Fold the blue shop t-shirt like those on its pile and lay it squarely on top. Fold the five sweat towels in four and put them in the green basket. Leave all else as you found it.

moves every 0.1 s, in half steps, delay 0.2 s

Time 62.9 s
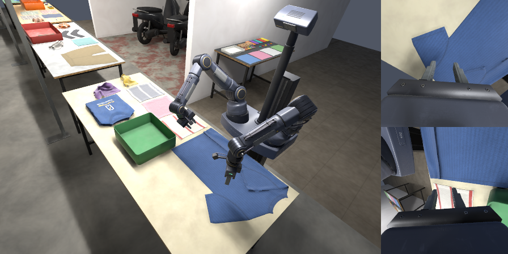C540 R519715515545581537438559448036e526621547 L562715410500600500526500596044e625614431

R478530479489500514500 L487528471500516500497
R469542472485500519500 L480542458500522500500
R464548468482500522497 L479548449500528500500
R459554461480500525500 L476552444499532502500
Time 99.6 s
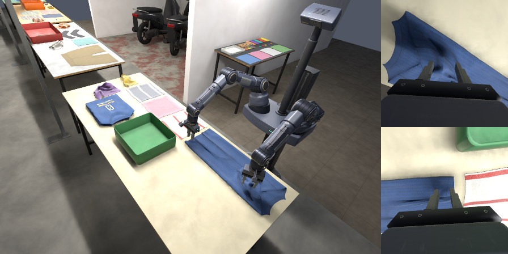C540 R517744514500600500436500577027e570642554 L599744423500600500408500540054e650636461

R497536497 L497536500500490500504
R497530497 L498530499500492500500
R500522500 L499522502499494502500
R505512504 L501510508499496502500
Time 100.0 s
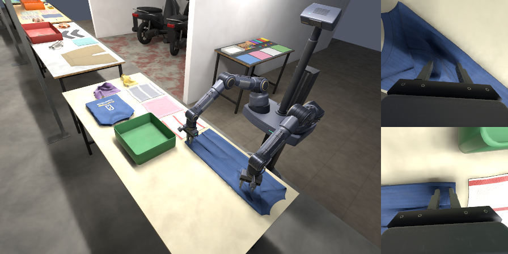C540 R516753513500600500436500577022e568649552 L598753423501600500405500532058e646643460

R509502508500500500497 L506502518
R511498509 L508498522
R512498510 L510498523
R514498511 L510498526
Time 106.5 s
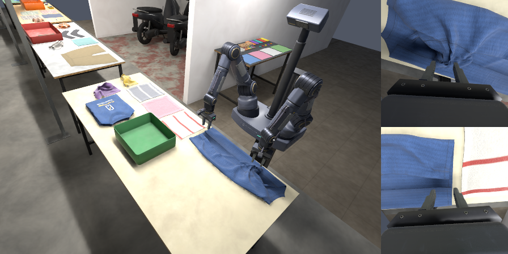C540 R545736538500600500436500577044e567605560 L618736458500600500418500558044e644604468

R512500507 L512498507 B506499500
R511498506 L509498505 B505499500
B503500500
hold
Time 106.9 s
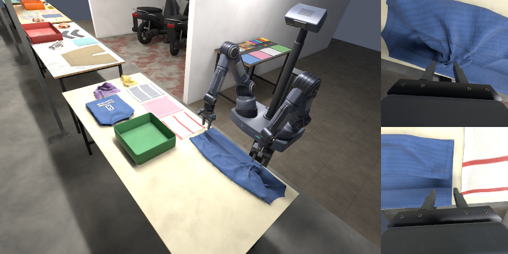C540 R545736538500600500436500577044e565604559 L618736458500600500418500558044e642603467

R502500501
L504498501
hold
L502500501
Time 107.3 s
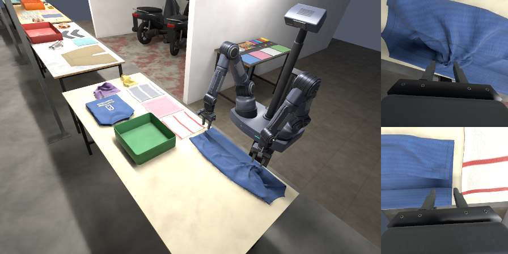C540 R545736538500600500436500577044e565604559 L618736458500600500418500558044e641603466

hold
hold
hold
R500502500500488500500 L506502502500514500500
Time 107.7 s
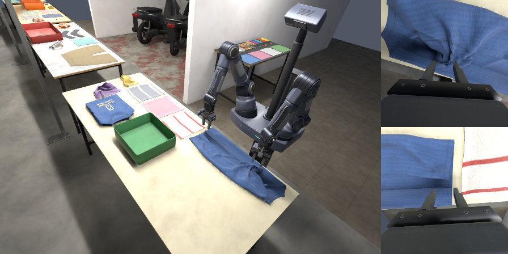C540 R545736538500600500436500577044e565604559 L618736458500600500418500558044e641603466

R500506497500476500500 L507506504500530500500
R498506496500470500500 L509506505500536500500
R498506496500470500500 L507506504500536500500
R497506497500470500500 L507506504500534500500
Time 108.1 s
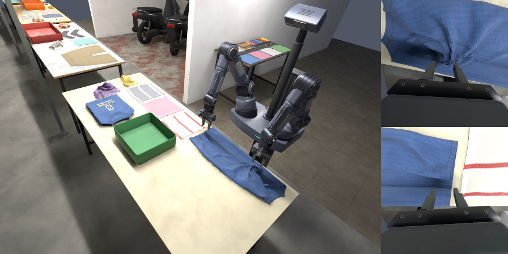C540 R545737538500600500427500569044e564605559 L619737458500600500427500569044e641604465

R497506497499470502500 L510506503500534500500
R497506497499470502500 L509506505500534500500
R500506497500470500500 L509506505500536500500
R498506496500470500500 L509506505500536500500
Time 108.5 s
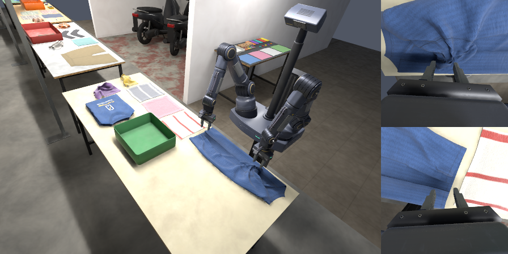C540 R544738537500600500414500551044e561606559 L621738459500600500447500585044e641604463

R498506496500470500500 L510506503500534500500
R498508496500470500500 L509506505500534500500
R497508497500470500500 L509506505500536500500
R497506497500470500500 L510508503500536500500
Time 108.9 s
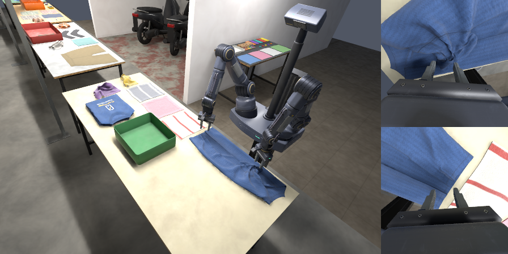C540 R543740536500600500406500533044e559608560 L622740459500600500468500595044e641605462

R498506496500470500500 L510508503500536500500
R498506496499470502500 L507506504500534500500
R498506499499470502500 L507506504500534500500
R500506497500470500500 L509506505500534500500
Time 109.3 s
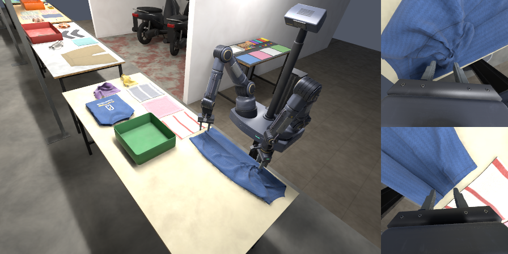C540 R542742535500600500400500508044e557610560 L624742460500600500497500600044e641607460

R498506496500470500500 L509506505500536500500
R495506496500472500500 L509506505500534500500
R498506496500472500500 L509506505500534500500
R500506497500470500500 L510506503500534500500
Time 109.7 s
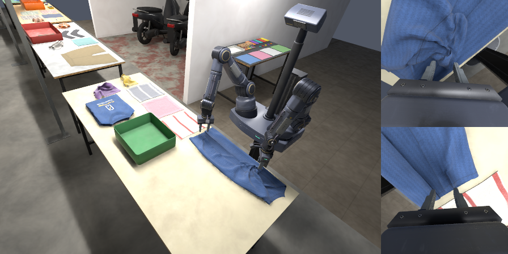C540 R541743534500600500401500486044e554612560 L625743461500600500523500597044e640608459

R498506496500470500500 L510506503499536502500
R497506497499470502500 L509506505499536502500
R497508497499472502500 L507506504500534500500
R498506496500470500500 L509506502500534500500
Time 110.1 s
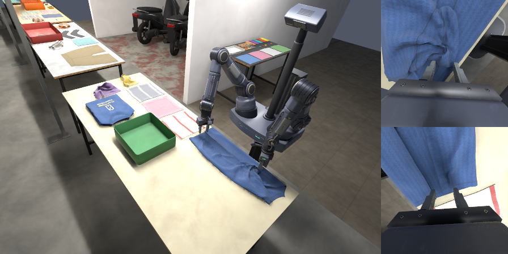C540 R541745533500600500406501467044e552614561 L627745462500600500545500589044e638609459

R498506496500470500500 L510506503500536500500
R497506497500470500500 L509506505500534500500
R500506497500472500500 L509506505500532500500
R500504497500482500500 L506504502500520500500
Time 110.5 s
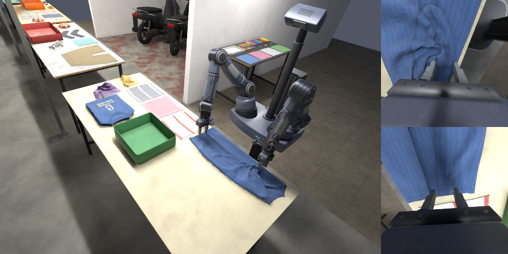C540 R540747532500600500417500445044e550616562 L628746462500600500569500573044e636609460

R500500500
hold
L502500501500500500500
hold
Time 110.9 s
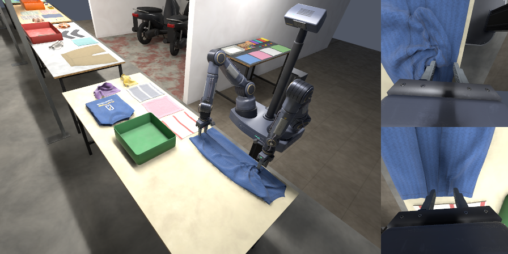C540 R539748532500600500423500436044e548617562 L629747463500600500577500564044e634610461

hold
R502502501 L503502500
R502506501 L503506500
R502510501 L503510500
R502512501 L501512498
R502514501 L501514498
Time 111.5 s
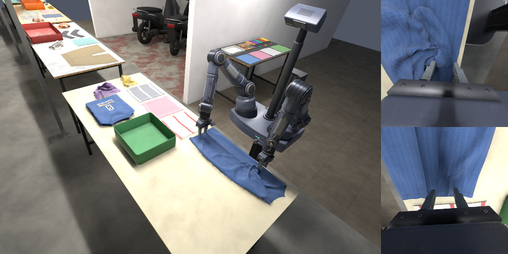C540 R539748532500600500423500436044e548617562 L629748462500600500577500564044e632611461

R502514501 L501514498
R503516503 L501516498
R503518503 L501516498
R502516501 L501516498
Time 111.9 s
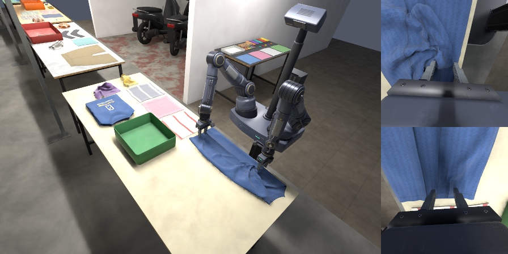C540 R539751532500600500423500436044e547619559 L629751462500600500577500564044e625614464

R502514501 L501512498e469520519
R503512503 L501512498e473518517
R502510501 L503510500e481516508
R502506501 L503506500e489510501
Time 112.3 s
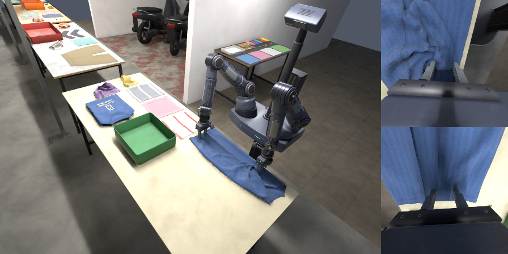C540 R539755532500600500423500436044e545622557 L629754461500600500577500564044e618618468

Le496504499
hold
L502500501
hold
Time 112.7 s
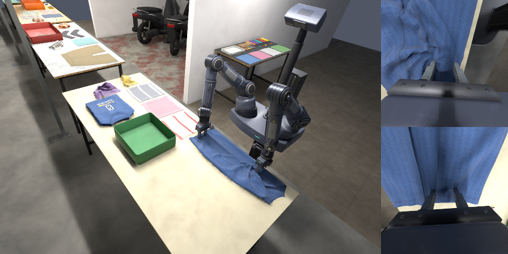C540 R539757533500600500423500436044e545623555 L629755461500600500577500564044e615620469

hold
R503500500500500500497 L502500501500500500497
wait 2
R502498501
R502498501500500500496 L503500500500500500496
hold
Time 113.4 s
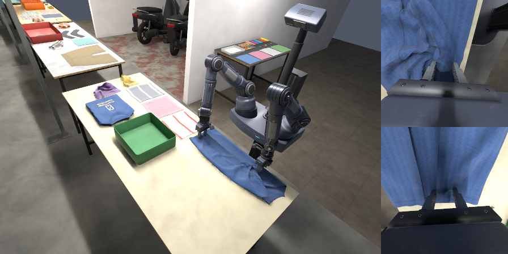C540 R539757532500600500423500436041e545623555 L629755461500600500577500564041e615620469

hold
hold
R502500501500500500496 L502500501500500500496
hold
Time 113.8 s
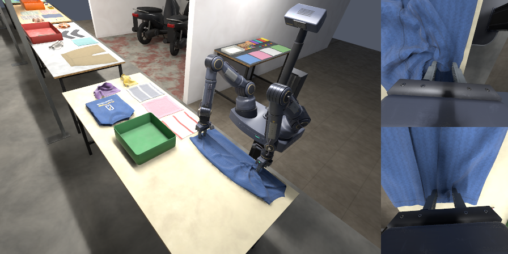C540 R539757533500600500423500436037e545623555 L629755461500600500577500564038e616620469

hold
hold
R503498500500500500496 L502500501500500500496
hold
R502500501
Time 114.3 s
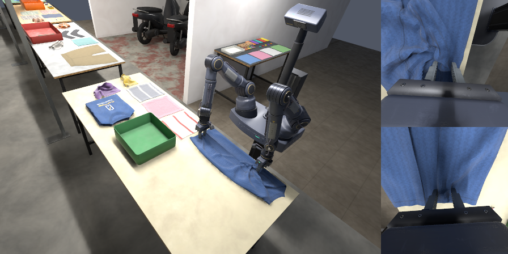C540 R539757533500600500423500436029e545623556 L629755461500600500577500564030e616620469

R502500501
R502500501502500501496 L503500503500500500496
hold
hold
hold
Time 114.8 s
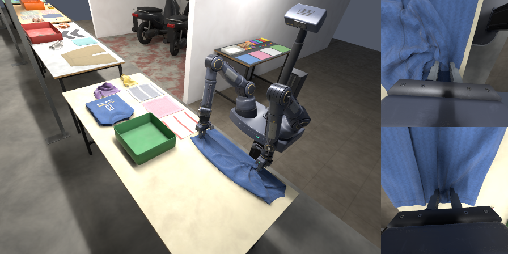C540 R539757533500600500423500436026e545623555 L629755461500600500577500564026e616620469

R502498501500500500496 L503500500500500500497
L503500500499500502497
hold
L502500501500500500500
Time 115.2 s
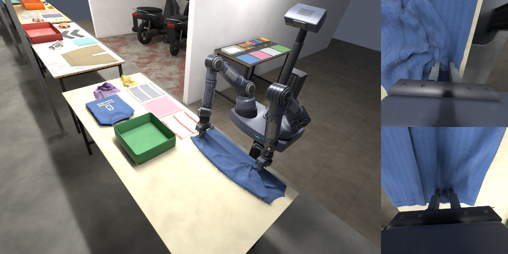C540 R539757533500600500423500436022e545623555 L629756461501600500577500564023e616620469

R503500500
hold
hold
R502500501499500502497 L502500501500500500496
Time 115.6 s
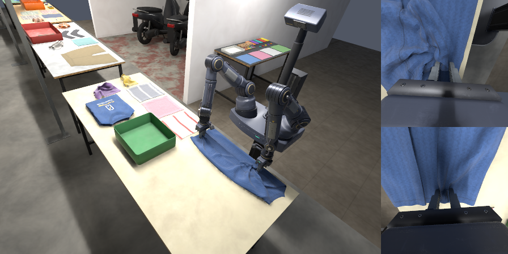C540 R539757533500600500423500436022e545623555 L629756461500600500577500564023e615620470

R502500501499500502506
L503500500500500500495
hold
hold
